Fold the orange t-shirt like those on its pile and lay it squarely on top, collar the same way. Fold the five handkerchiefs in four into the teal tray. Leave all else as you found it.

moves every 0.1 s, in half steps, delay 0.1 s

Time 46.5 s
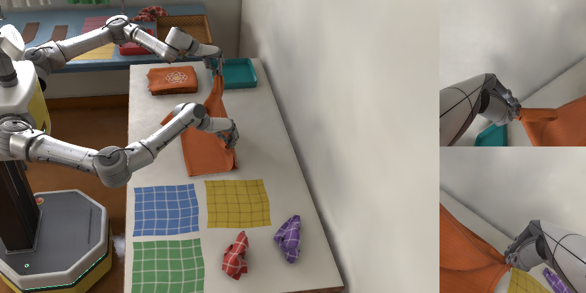C543 R519789568530595504594469513000t518545634i526555636m503552634r489550631e424750494 L508764651531595504406531488000t518454633i527445636m506457630r489449632e397742699

R523520505t506543473 L527522509500500496500t506460475
R525522507500500498500t506543473 L531524508t506460475
R525522505500500496500t506543473 L531524510501500494500t506460475
R525522507501500496500t506543473 L529522510501500494500t506460475
R525522505t506543473 L529524508499500494500t506460475e515514478
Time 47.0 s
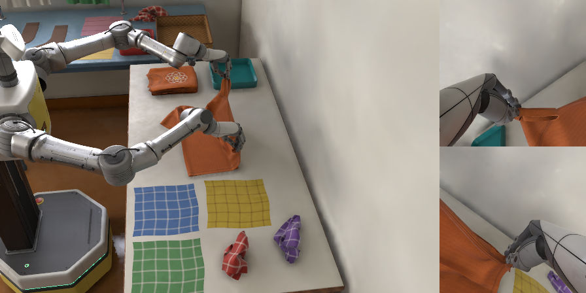C543 R526795569532595504594468513000t518545634i526555636m503552634r489550631e426753499 L517771654534594505407534488000t518454633i527445636m506457630r489449632e400747695

R525524507500500496500t506543473 L529524510499500494500t506460475e513516478
R525524505t506543473 L529524510t506460475
R525524507501500496500t506543473 L531524508501500496500t506460475
R527518505t506543473 L531520508501500494500t506460475
R525522505t506543473 L529524508499500494500t506460475
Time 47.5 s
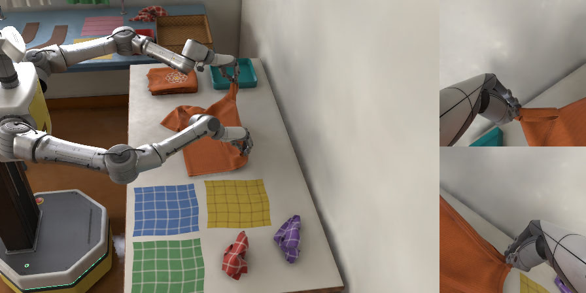C543 R534802571534594505593466513000t518545634i526555636m503552634r489550631e428758506 L526778656537593505408537488000t518454633i527445636m506457630r489449632e403751690

R525522507500500496500t506543473 L530524512499500494500t506460475
R523524507t506543473 L529524510501500494500t506460475
R525522505500502496500t506543473 L529524508t506460475
R521518504501502496500t506543473 L525520507501498496500t506460476
R515514504t506543473 L519514506500498496500t506460476
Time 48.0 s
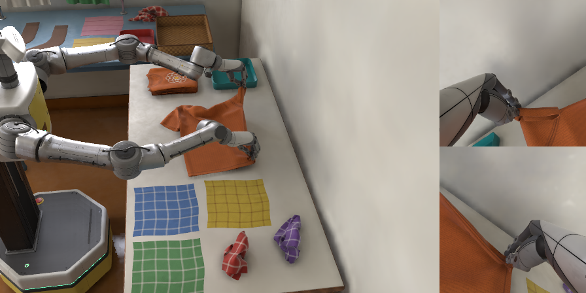C543 R542809573536593505592464512000t518544634i526555636m503552634r489550631e430763516 L536786659540591505409541488000t518454633i527445636m506457630r489449632e407757681

R506506503t506543473 L508506503500500496500t506460475
R500500502500500498500t506543473 L500500502t506460475
Rt506543473 Lt506460475
Rt506543473 Lt506460475
Rt506543473 Lt506460475
Rt506543473 Lt506460475
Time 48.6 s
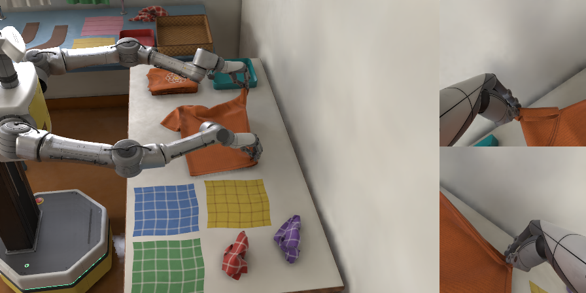C543 R544811573537593505592463512000t518544634i526555636m503552634r489550631e430764518 L538787660542591505410542488000t518454633i527445636m506457630r489449632e408759680

Rt506543473 Lt506460475
R494496501t506543473 Lt506460475
Rt506543473 Lt506460475
Rt506543473 Lt506460475
Rt506543473 Lt506460475
Rt506543473 Lt506460475
Rt506543473 L494498499t506460475
R496498499500498500500t506543473 L485500496500498502500t506460475
R498498498t506543473 L477502495499496504500t506460475
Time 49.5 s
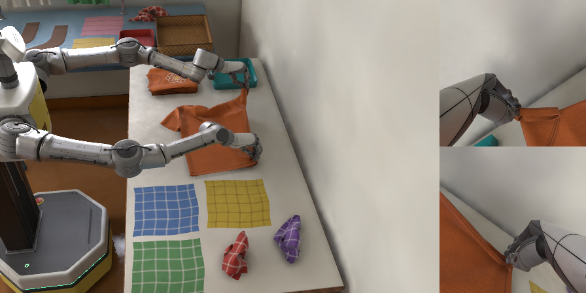C543 R544810574537593505592463512000t518544634i526555636m503552634r489550631e430764518 L537787660542591505410542488000t518454633i527445636m506457630r489449632e408759680

R498500498500498502500t506543473 L467504492499496506500t506460475
R496500500500496502500t506543473 L463506490499496508500t506460475
R496500500498496502500t506543473 L460506489499496508500t506460475e494494515
R498502500500496502500t506543473 L462508489499496510500t505460475
R496502500500496502500t506543473 L463510490499496510500t505460475
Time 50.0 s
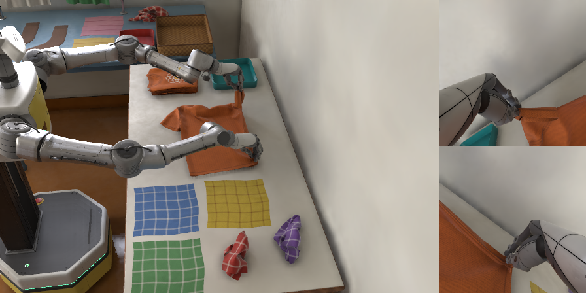C543 R544811573535594505592465515000t518545634i526555636m503552634r489550631e430764519 L529789657537593506408537484000t518454633i527445636m506457630r489449632e405758686

R496504499500496502500t506543473 L463516490497498510500t505460475
R496500499500498502500t506543473 L465516492497498510500t505460475
R496500499498498502500t506543473 L465516494499498510500t505460475
R494500499499498504500t506543473 L465518492499500508500t505460475
R494502499t506543473 L467522490497500508500t505460475
